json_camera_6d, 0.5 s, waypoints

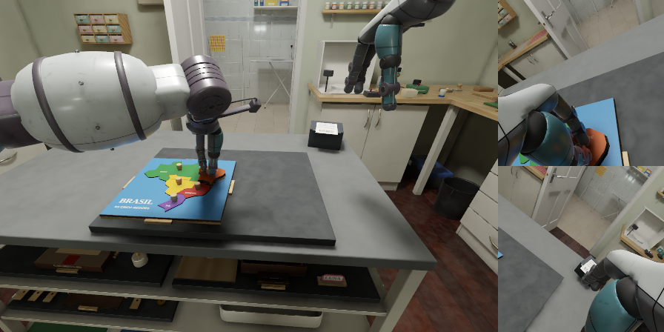R 237 -146 453, 0 87 49, -4 -49 87, 119, tips 21 -14 152, 30 130 154, 6 130 155. L -103 3 614, -1 89 46, 34 44 -83, 1, tips 23 -48 153, 30 -68 151, 5 -71 151. Camera 374, 0 -87 -49
{"right": {"position": [0.237, -0.146, 0.453], "rotation": [-0.999, 0.021, -0.038, -0.044, -0.491, 0.870], "gripper": 0.119, "thumb": [0.021, -0.014, 0.152], "index": [0.030, 0.130, 0.154], "middle": [0.006, 0.130, 0.155]}, "left": {"position": [-0.103, 0.003, 0.614], "rotation": [0.940, -0.144, 0.308, 0.340, 0.437, -0.833], "gripper": 0.001, "thumb": [0.023, -0.048, 0.153], "index": [0.030, -0.068, 0.151], "middle": [0.005, -0.071, 0.151]}}

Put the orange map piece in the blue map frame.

{"right": {"position": [0.237, -0.146, 0.453], "rotation": [-0.999, 0.021, -0.038, -0.044, -0.491, 0.870], "gripper": 0.119, "thumb": [0.021, -0.014, 0.152], "index": [0.030, 0.130, 0.154], "middle": [0.006, 0.130, 0.155]}, "left": {"position": [-0.103, 0.013, 0.619], "rotation": [0.940, -0.146, 0.308, 0.341, 0.438, -0.832], "gripper": 0.000, "thumb": [0.023, -0.057, 0.150], "index": [0.030, -0.063, 0.149], "middle": [0.006, -0.065, 0.148]}}
